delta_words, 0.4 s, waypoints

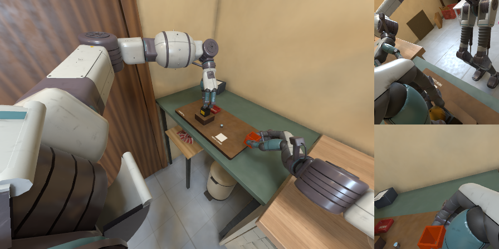R 277 381 340, -48 57 66, 81 0 59, 34, tips 22 29 153, 29 83 154, 6 83 154. L 101 358 577, -1 100 0, -22 0 98, 20, tips 21 -37 152, 33 -76 154, 9 -79 154. Base. Camera 475, 0 66 75, 100 0 0

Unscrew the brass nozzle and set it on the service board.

R right 0 close 15t503529492i500482495m500490496 L right 1 up 2 ccw 47 tipright 1 close 16t503476493i498513496m500514495 B500500500
